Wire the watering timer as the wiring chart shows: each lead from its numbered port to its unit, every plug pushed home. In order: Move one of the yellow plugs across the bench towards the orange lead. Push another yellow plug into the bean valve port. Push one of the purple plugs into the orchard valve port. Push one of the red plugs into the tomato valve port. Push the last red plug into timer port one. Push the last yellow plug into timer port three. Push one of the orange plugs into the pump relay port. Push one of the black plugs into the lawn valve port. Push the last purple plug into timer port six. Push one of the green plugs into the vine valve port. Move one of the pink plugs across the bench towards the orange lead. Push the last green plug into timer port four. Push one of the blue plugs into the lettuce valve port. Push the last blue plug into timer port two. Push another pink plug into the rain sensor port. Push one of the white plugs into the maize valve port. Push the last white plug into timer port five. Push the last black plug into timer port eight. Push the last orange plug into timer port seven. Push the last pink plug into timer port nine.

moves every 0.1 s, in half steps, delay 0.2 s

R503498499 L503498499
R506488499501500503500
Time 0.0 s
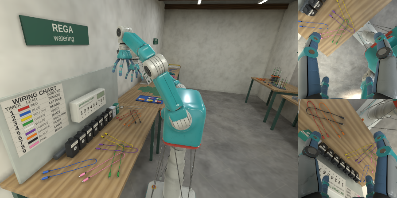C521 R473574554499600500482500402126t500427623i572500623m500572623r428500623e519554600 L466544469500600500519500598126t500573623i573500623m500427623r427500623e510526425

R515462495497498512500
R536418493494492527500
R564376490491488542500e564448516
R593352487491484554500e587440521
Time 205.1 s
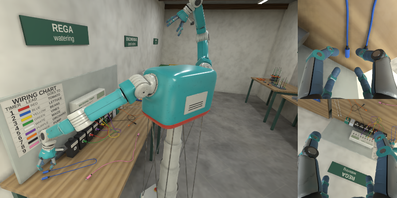C521 R543475548443577529441485421126t500427623i572500623m500572623r428500623e606488567 L355680417479597489593517469046t500530623i530500623m500470623r470500623e425590406

L502532501t500495500i495500500m500505500r505500500
L501522498t500495500i495500500m500505500r505500500
L501514498t500495500i495500500m500505500r505500500
L500506500t500495500i495500500m500505500r505500500
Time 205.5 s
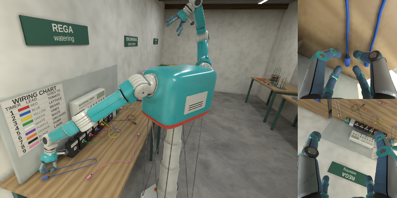C521 R542475548443577529441485421126t500427623i572500623m500572623r428500623e606488567 L356688418478597489593517469033t500523623i523500623m500477623r477500623e426595414

L502504501t500496500i495500500m500505500r505500500
L500506500t500496500i495500500m500506500r506500500
Lt500496501i495500501m500506500r506500500
L503504499t500497501i496500501m500506500r506500500
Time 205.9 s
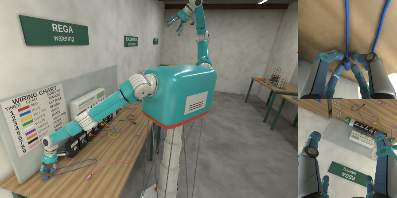C521 R543475548443577529441485421126t500427623i572500623m500572623r428500623e606488567 L356689418478597489593517469022t500517622i518500623m500481623r481500623e426596417

L503506499t500497501i496500501m500506500r506500500
L502506497t500496500i495500500m500501499r501500499
Lt500501500i499500499m500504498r504500498
Lt500491495i486500492m500518491r518500491
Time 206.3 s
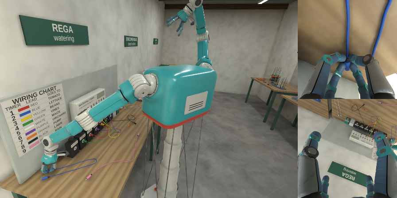C521 R543475548443577529441485421126t500427623i572500623m500572623r428500623e606488567 L355689418478597489593518469013t500512623i512500623m500485625r485500625e426596418

L502504497t500483489i475500482m500529481r529500481
Lt500478485i468500475m500535473r536500473
L504502498
hold
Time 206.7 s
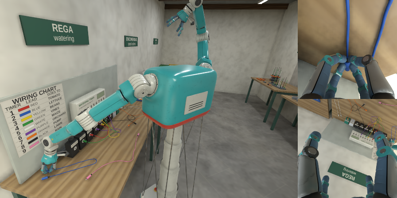C521 R543475548443577529441485421126t500427623i572500623m500572623r428500623e606488567 L355689418478597489593518469009t500509622i509500621m500487624r487500624e426596417

Lt500483488i472500478r535500472
hold
hold
L504482501
L509460504
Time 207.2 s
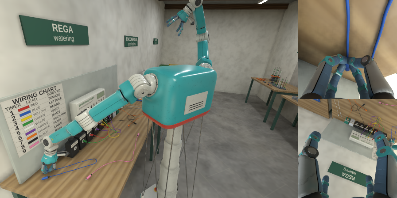C521 R543475548443577529441485421126t500427623i572500623m500572623r428500623e606488567 L355689418478597489593518469006t500506620i508500621m500487624r487500624e426596417

L525448509
L544448517501502498500t500485490i475500481m500532476r532500476
L560450522501506498500t500488492i479500485m500528481r528500481
L581456522501514498500t500486491i477500483m500531478r531500478
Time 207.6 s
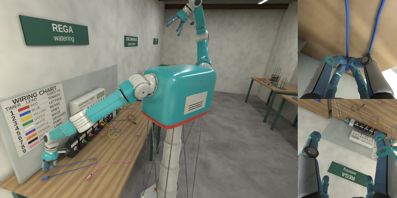C521 R542474548443577529441485421126t500427623i572500623m500572623r428500623e606488567 L359682420478597489593517468006t500507620i508500621m500487624r487500624e426588400

L604464523501522498500t500484488i473500479m500534474r534500474
L618472520501526498500t500483487i472500477m500535472r535500472
L624476519501530498500
L624478522501534496500
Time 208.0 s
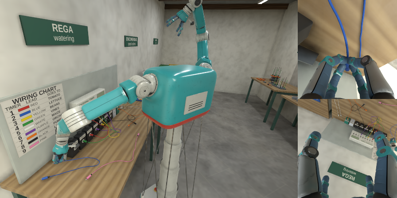C521 R542475548443577529441485421126t500427623i572500623m500572623r428500623e606488567 L382673425477597492588517455007t500507620i508500621m500487624r487500624e428576385

L617480526499538497500
L594480543501546498500
L565484562503552499500t500485490i475500481m500532476r532500476
L513500578502546501500t500489493i480500486m500527482r527500482
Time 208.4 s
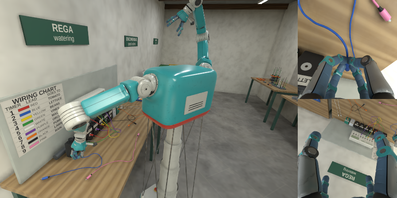C521 R543475548443577529441485421126t500427623i572500623m500572623r428500623e606488567 L406669432477597499571516432007t500507620i508500621m500487624r487500624e431571379

L470520583500534500500
L445530569500518500500
L438532548500506500500
L444524528t500486491i477500483m500530479r530500479
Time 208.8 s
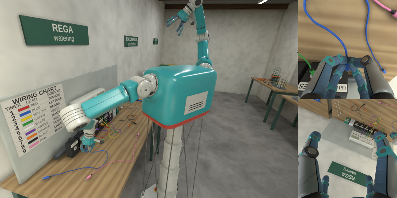C521 R543475548443577529441485421126t500427623i572500623m500572623r428500623e606488567 L404672447477597505552516416007t500507620i508500621m500487624r487500624e428580388

L457512515t500484489i475500480m500533475r533500475e490512529
L478504505t500486490i476500482m500531477r531500477e493504517
Lt500489493i480500486m500527482r527500482e497498505
hold
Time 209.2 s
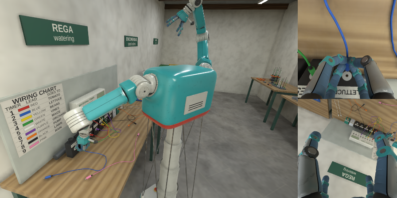C521 R543475548443577529441485421126t500427623i572500623m500572623r428500623e606488567 L393677452477597505551516416007t500507620i508500621m500487624r487500624e426584395

hold
L494490501499502497500
L488488504499504494500
L485490505
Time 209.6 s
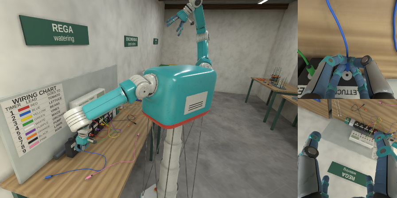C521 R543475548443577529441485421126t500427623i572500623m500572623r428500623e606488567 L392677452478597505551516415007t500507620i508500621m500487624r487500624e426583395

L486494503
L487496501
L489496502
L486494503
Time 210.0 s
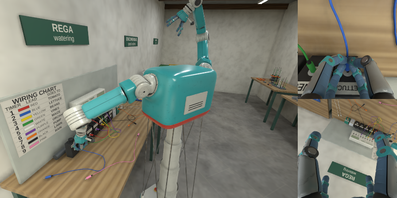C521 R542475548443577529441485421126t500427623i572500623m500572623r428500623e606488567 L390676453480598505550514415007t500507620i508500621m500487624r487500624e425583397

L482496505t500486491i477500483m500530479r530500479
L481496504t500484489i474500480m500533475r533500475
L480494506t500482487i472500477m500535472r535500472
hold
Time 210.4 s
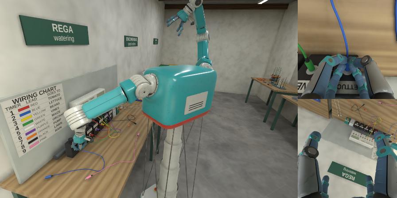C521 R543474548443577529441485421126t500427623i572500623m500572623r428500623e606488567 L388676453481598504551514415007t500507621i508500621m500487624r487500624e424583398

hold
L494494501
L500494500
L503496499
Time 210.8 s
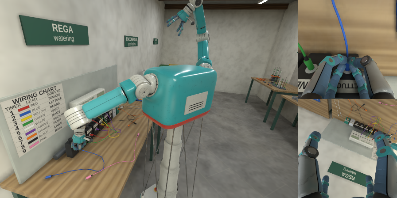C521 R543474548443577529441485421126t500427623i572500623m500572623r428500623e606488567 L387676453481598505550514415007t500507621i508500621m500487624r487500624e424583398

L506494499
Lt500485489i475500480m500532476r533500476
Lt500483488i473500479m500534474r534500474
Lt500482487i472500477m500535472r535500472
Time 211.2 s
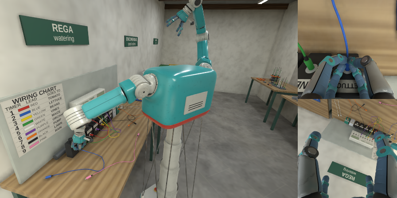C521 R542475548443577529441485421126t500427623i572500623m500572623r428500623e606488567 L387676453480598505550514415007t500507620i508500621m500487624r487500624e424583398

L506496499500502500500
hold
hold
L501496498
hold
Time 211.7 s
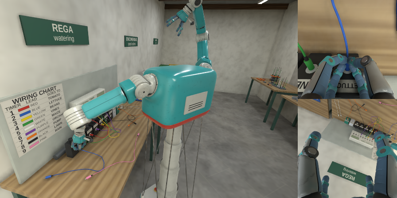C521 R542475548443577529441485421126t500427623i572500623m500572623r428500623e606488567 L387676453480598505550514414006t500507620i508500621m500487624r487500624e424583398

hold
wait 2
L503496499t500489491i479500483m500528479r528500479
Lt500506499i500500496m500507493r507500493
L506496499t500521502i519500501m500486498r486500498
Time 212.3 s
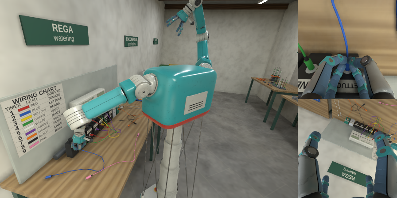C521 R542475548443577529441485421126t500427623i572500623m500572623r428500623e606488567 L387676453480598505550514414007t500507620i508500621m500487624r487500624e424583398

Lt500521503i524500502m500482499r482500499
Lt500521503i523500503m500479500r480500500
Lt500509502i512500502m500482501r483500501
Lt500504501i504500501m500486501r488500500
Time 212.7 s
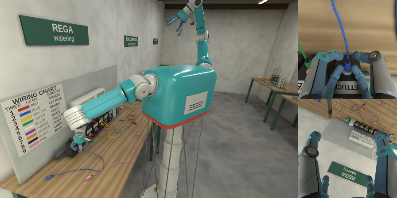C521 R543474548443577529441485421126t500427623i572500623m500572623r428500623e606488567 L389676453480598505550514414040t500528623i527500622m500474622r473500622e425583397

Lr492500500
L491492503
L492490502t500499500
L494472501r495500501
L498450499m500495501
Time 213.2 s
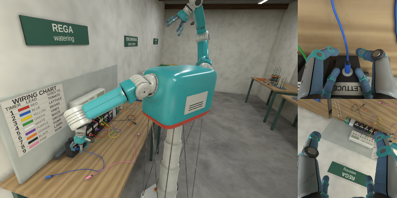C521 R543474548443577529441485421126t500427623i572500623m500572623r428500623e606488567 L390676453480598505550514414052t500532624i531500623m500466623r466500622e425583397

L505424492m500496501r497500501
L513406480m500498501r499500501
L533410453500498500500m500502501r503500501
L552428424500496500500m500506500r505500500
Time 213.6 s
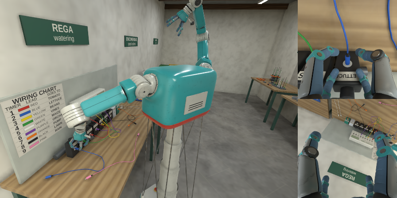C521 R542475548443577529441485421126t500427623i572500623m500572623r428500623e606488567 L391662451480598505550515414055t500531624i531500623m500462624r463500623e423572391

L554470406501486498500r505500500
L545516403499472497500r504500499
L505544415498460499500
L456552433498454499500
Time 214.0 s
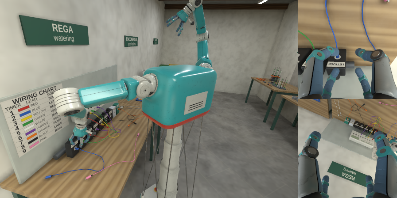C521 R543474548443577529441485421126t500427623i572500623m500572623r428500623e606488567 L402656433480598503559514420050t500531624i531500623m500467624r468500624e427555380

L419550449498454499500
L404542461499456502500
L399536465498460503500
L400534466498462503500
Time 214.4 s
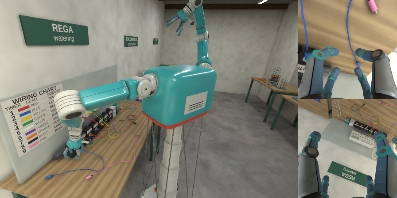C521 R542475548443577529441485421126t500427623i572500623m500572623r428500623e606488567 L390666422480598496580514441050t500531624i531500623m500468624r469500623e428565381

L416532464499466504500
L434528462499472504500
L458526465498482503500
L476528475499490502500
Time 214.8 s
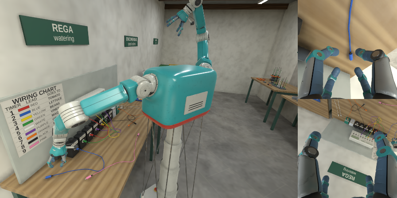C521 R542475548443577529441485421126t500427623i572500623m500572623r428500623e606488567 L369674413480597489593516467050t500531624i531500623m500468624r469500623e427577388

L491520485
hold
hold
L500496500
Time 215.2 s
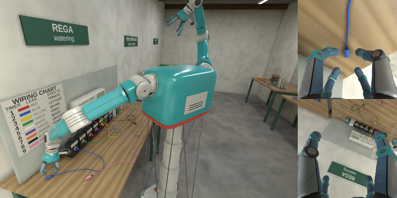C521 R542475548443577529441485421126t500427623i572500623m500572623r428500623e606488567 L366679409480597488594516471050t500531624i531500623m500468624r469500623e427582391

hold
L500498500t500496500i497500500m500504500r502500501
L500512500502502501500t500494500i495500500m500506500r504500501
L500532500t500494500i495500500m500506500r505500500
L500540500501502503500t500494500i495500500m500506500r506500500
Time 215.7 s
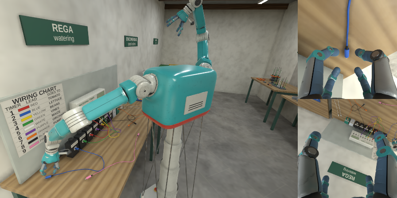C521 R543475548443577529441485421126t500427623i572500623m500572623r428500623e606488567 L365680409479597488594517470044t500528624i529500623m500471624r470500624e427583391

L500536500t500494500i495500500m500506500r506500500
L501526498500502500500t500494500i495500500m500506500r506500500
L500514500t500494500i494500500m500506500r506500500
L500506500t500494500i494500500m500506500r506500500
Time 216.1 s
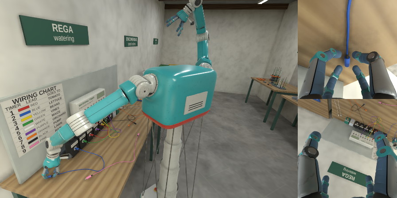C521 R542475548443577529441485421126t500427623i572500623m500572623r428500623e606488567 L365688409479597489594517469028t500519624i523500623m500478624r478500624e429590396

L501504498t500494500i494500500m500507500r506500500
L501504498t500494500i495500500m500507500r506500500
L501504498t500495500i495500500m500507499r506500499
L501506498t500495500i495500500m500507499r507500499
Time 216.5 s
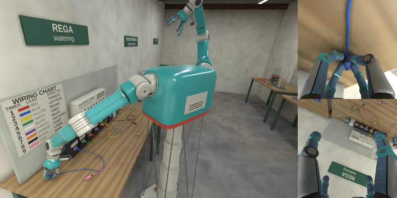C521 R543475548443577529441485421126t500427623i572500623m500572623r428500623e606488567 L365689410478597489593517469015t500512623i517500623m500484624r483500624e429591397

Lt500501500i495500500m500502499r501500499
Lt500497499i497500499m500507497r505500498
Lt500488493i483500490m500521488r519500489
Lt500479487i473500481m500532478r530500480
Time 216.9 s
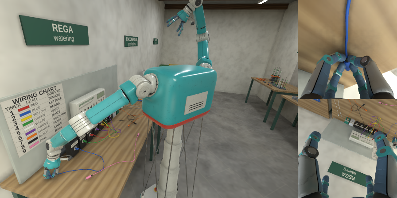C521 R543475548443577529441485421126t500427623i572500623m500572623r428500623e606488567 L365689410478597489593518469011t500510623i513500623m500486624r485500624e429591398

Lt500476483i469500475m500536472r534500473
hold
Li473500479
hold
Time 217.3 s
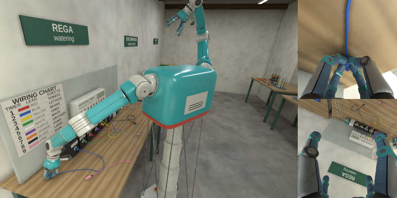C521 R543475548443577529441485421126t500427623i572500623m500572623r428500623e606488567 L365689410478597489593518469007t500507622i509500621m500487624r486500623e429591398

hold
L502486504
L506468513
L514448533t500483488i475500481m500533475r531500477
L530440556500502500500t500487491i481500486m500528481r526500483
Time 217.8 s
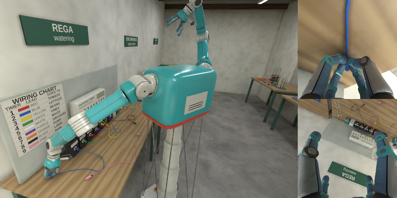C521 R542475548443577529441485421126t500427623i572500623m500572623r428500623e606488567 L365686411478597489593517469005t500505621i509500621m500487624r487500623e428588395

L548440572500506500500
L562444581501510498500
L574446580501516498500t500485490i478500484m500531478r529500480
L584448576501520498500t500483488i475500481m500533475r531500477
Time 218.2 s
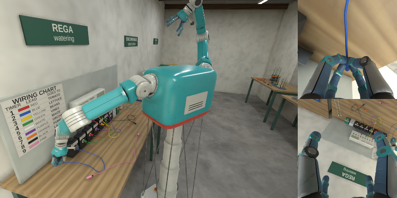C521 R543474548443577529441485421126t500427623i572500623m500572623r428500623e606488567 L375675426478597490592517465006t500505621i509500621m500486624r487500623e426579390

L591450569499520497500t500481486i473500478m500536472r534500474
L590448566499522497500
L588448567501524498500
L584446569501526498500m500536471
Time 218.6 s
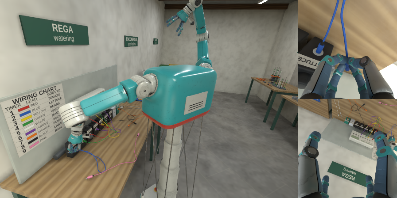C521 R543475548443577529441485421126t500427623i572500623m500572623r428500623e606488567 L394664441478597493586516451006t500505621i509500621m500486624r487500624e426573388

L576444574501528498500t500483488i475500481m500533475r531500477
L564442581500528500500t500487492i481500487m500528481r526500483
L546440590500528500500
L528440595500530500500
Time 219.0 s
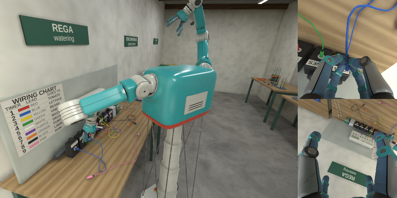C521 R543475548443577529441485421126t500427623i572500623m500572623r428500623e606488567 L410653458477597498574517435006t500505621i509500621m500486624r487500624e423574392

L510442602500528500500
L495446607500526500500e476510584
L479454608500524500500
L466464610500520500500
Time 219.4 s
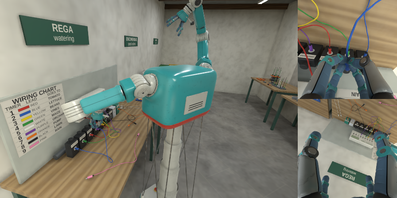C521 R543475548443577529440485421126t500427623i572500623m500572623r428500623e606488567 L412641479477597503559517421006t500505621i509500621m500486624r487500624e419577407

L456482603500512500500
L449498593501506503500
L445512569t500486490i479500485m500530479r527500481
L445520548t500484488i476500482m500532476r530500478
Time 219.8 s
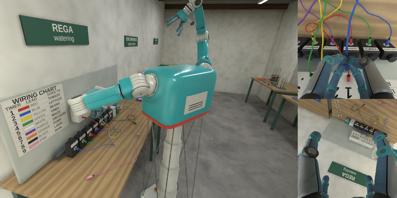C521 R542475548443577529440485421126t500427623i572500623m500572623r428500623e606488567 L403638502477597505551516416006t500505621i509500621m500486624r487500624e417580428

L452520526t500482487i474500479m500535473r532500475
L462514514t500481485i472500477m500536471r534500473
L481506504t500483488i475500481m500533475r531500477
Lt500487491i480500486m500528481r526500483
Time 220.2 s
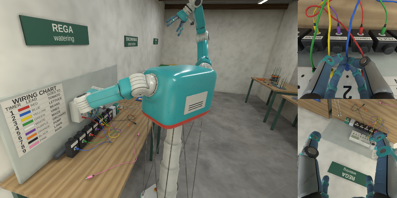C521 R542475548443577529441485421126t500427623i572500623m500572623r428500623e606488567 L391643509477597505551516416006t500505621i509500621m500486624r487500624e418582436

L501496498
hold
L498494499
L493488500499502497500
L487482501500504493500
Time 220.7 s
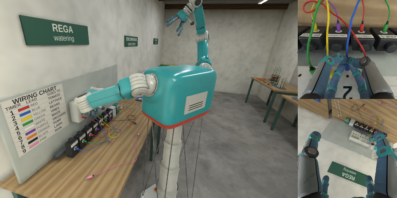C521 R542475548443577529441485421126t500427623i572500623m500572623r428500623e606488567 L391642509477597505551517416006t500505621i509500621m500486624r487500624e418582437

L486484500
L487492501
L489496502
L489496502
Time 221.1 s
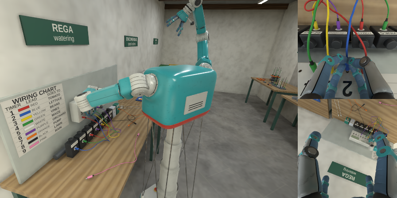C521 R542475548443577529441485421126t500427623i572500623m500572623r428500623e606488567 L388641510480598505550515415006t500505621i509500621m500486624r487500624e417580438

L486496503t500486490i479500485m500530479r527500481
L483496503t500484488i476500482m500532476r530500478
L481496504t500482487i474500479m500535473r532500475
L479496503t500481485i472500477m500536471r533500473
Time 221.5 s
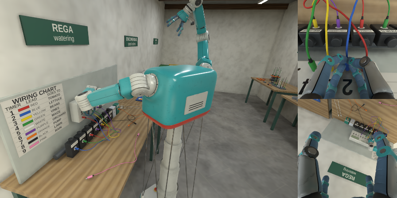C521 R543474548443577529441485421126t500427623i572500623m500572623r428500623e606488567 L387641510480598505550515415006t500505621i509500621m500486624r487500624e418580439

L483496503499500502500
hold
L494496501
L501496498
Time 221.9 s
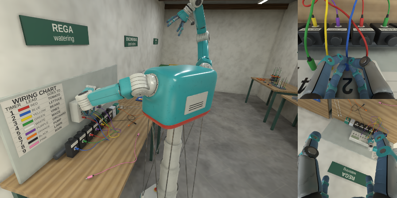C521 R543474548443577529441485421126t500427623i572500623m500572623r428500623e606488567 L386640510480598504550514414006t500505621i509500621m500486624r487500624e418580440

L504496498
hold
L506496499t500486490i479500485m500530479r527500481
hold
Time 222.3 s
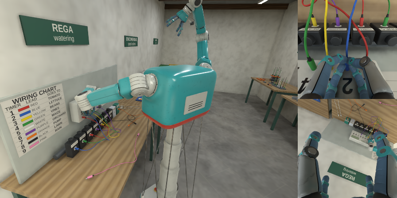C521 R542475548443577529441485421126t500427623i572500623m500572623r428500623e606488567 L386641510479598505550515415006t500505621i509500621m500486624r487500624e418580439

Lt500484489i476500482m500532476r530500478
Lt500482487i474500479m500535473r532500475
Lt500481486i473500478m500536472r533500474
L504496498t500491492i483500486m500525481r523500483
Lt500510500i504500498m500502494r501500495
Lt500522502i520500501m500485498r484500499
Lt500522503i524500503m500482500r481500500
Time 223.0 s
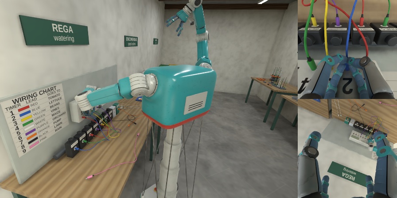C521 R542475548443577529441485421126t500427623i572500623m500572623r428500623e606488567 L386641510479598505550515415007t500506620i509500620m500486623r486500623e418580439

Lt500520502m500479501r480500501
Lt500509501i509500502m500484501r483500501
Li503500500m500488500r487500500
Lm500491500r490500500
